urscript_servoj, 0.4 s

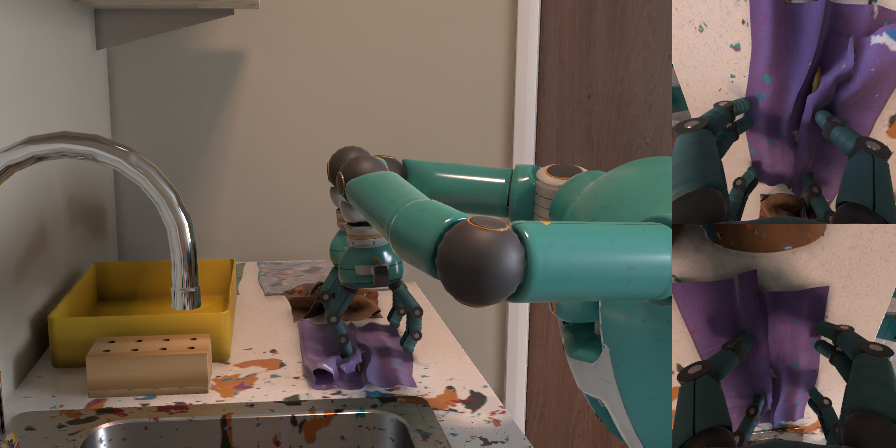R joints 110 50 -63 102 101 -101 -102, 459 -66 29, -9 0 -100, -100 -1 9, 70, tips 0 -44 145, 12 43 146, -12 43 147. L joints 112 46 -64 100 -80 100 80, 459 45 27, -8 0 -100, 100 0 -8, 70, tips 0 44 145, 12 -43 146, -12 -43 146. Torso joints 392. Base. Camera 637 1159 412, -11 -98 -18, -99 11 -1
servoj([1.9252, 0.8646, -1.0929, 1.7768, 1.7562, -1.7648, -1.7850]) # right
rq_move(114) # right
set_thumb([0.000, -0.044, 0.145]) # right
set_index([0.012, 0.043, 0.146]) # right
set_middle([-0.012, 0.043, 0.147]) # right
servoj([1.9533, 0.8098, -1.1209, 1.7486, -1.3981, 1.7494, 1.3920]) # left
rq_move(114) # left
set_thumb([0.000, 0.044, 0.145]) # left
set_index([0.012, -0.043, 0.146]) # left
set_middle([-0.012, -0.043, 0.146]) # left
set_torso([0.392])
set_base([0.000, 0.000, 0.0000])

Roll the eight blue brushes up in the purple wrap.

servoj([1.9201, 0.8704, -1.0892, 1.8039, 1.7614, -1.7621, -1.7648]) # right
rq_move(112) # right
set_thumb([0.000, -0.045, 0.145]) # right
set_index([0.012, 0.043, 0.147]) # right
servoj([1.9503, 0.8152, -1.1180, 1.7759, -1.3931, 1.7465, 1.4134]) # left
set_thumb([0.000, 0.044, 0.146]) # left
